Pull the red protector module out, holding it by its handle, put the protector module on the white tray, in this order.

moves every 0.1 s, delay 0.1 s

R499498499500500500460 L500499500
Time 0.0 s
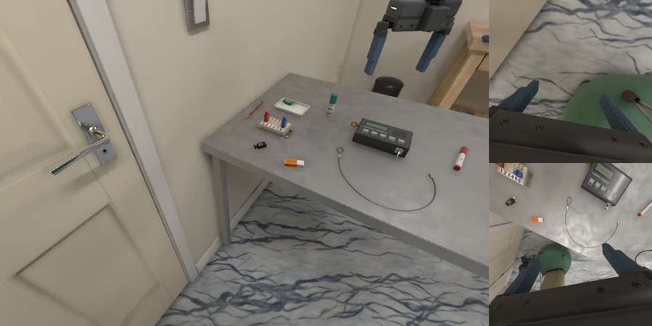C543 R579551374500600500599500513110e660476280 L435769268499598520600502492110e420663144

R494501505502498501460
R485505514504495503460
R477510524507492504460
R471513530509490505462
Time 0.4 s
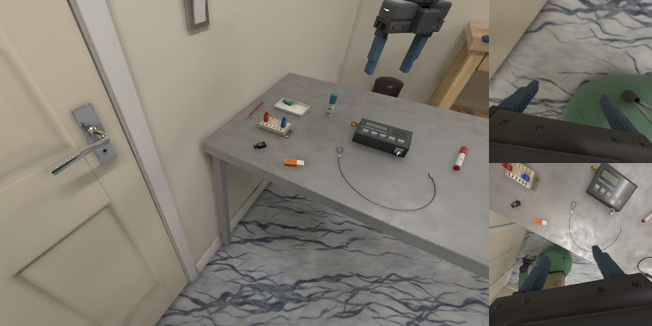C543 R575552378497600503598502518065e659477282 L435769268499598520600502492110e420663144

R467515534510488506500
R466516537511487507500
R465517537511487507500
R466518537512488507500
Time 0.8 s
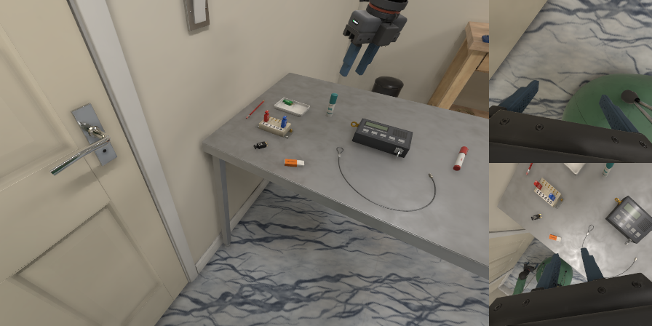C543 R562560393487598516593507535037e655478294 L435769268499598520600502492110e421663144

R465519537512487508500
R466519536512487508500
R466521536512487508500
R467522536512487507500
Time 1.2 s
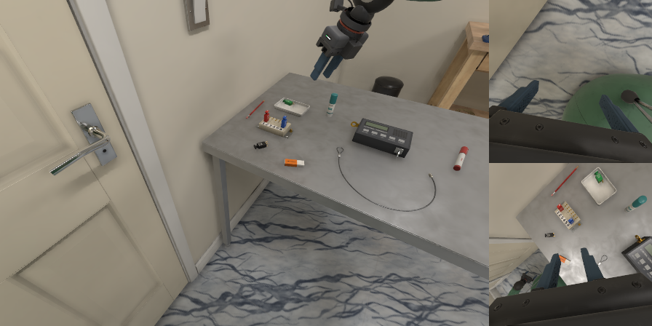C543 R547570410471592528583509555037e649485310 L435769268499598520600502492110e421663143

R467523535511487507500
R468523534511488507500
R469526532511488507500
R470528530512488507500
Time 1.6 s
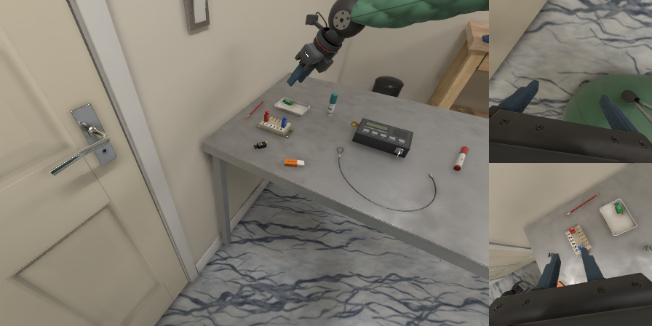C543 R533580425458584535571507570037e644494324 L435769268499598520600502492110e421663143

R472530527511488507500
R476530523510489507500
R482527517509491506500
R487524511508492505500e498529516
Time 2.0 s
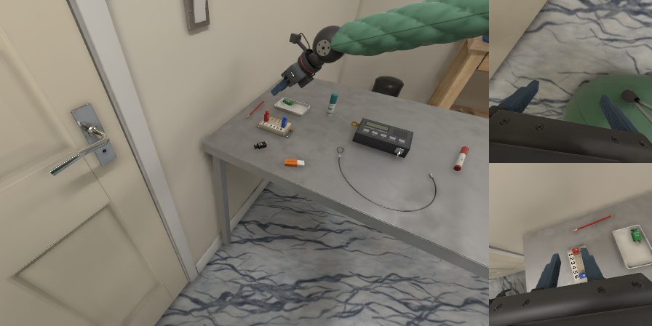C543 R524593435445574538558502581037e641508334 L435769267499598520600502492110e421662143

R491515505505495503500e497518511
R496505501e498508505
Re499504502
hold
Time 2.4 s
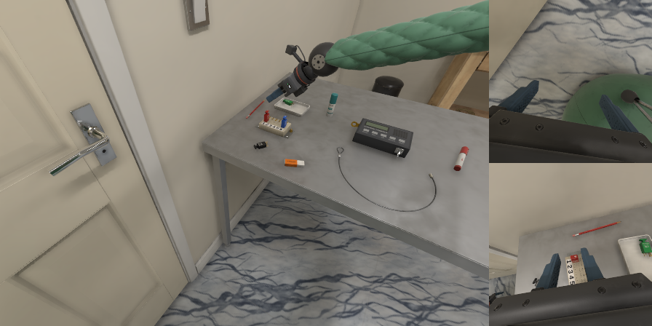C543 R522598437441571539555500584037e641511336 L435769267499598520600502492110e421662143

hold
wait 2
R498497498
hold
hold
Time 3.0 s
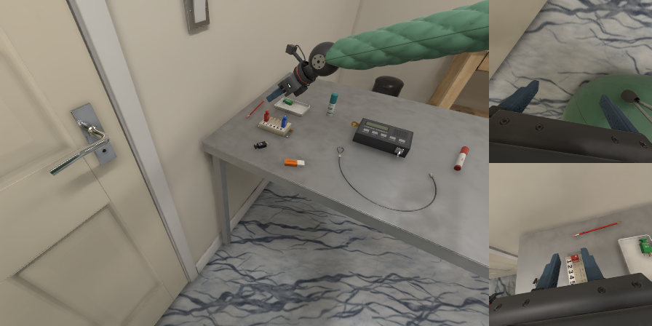C543 R522597437441571539555500584037e640511336 L435769267499598520600502492110e421662143

hold
R497510501
R495522504
R492530505
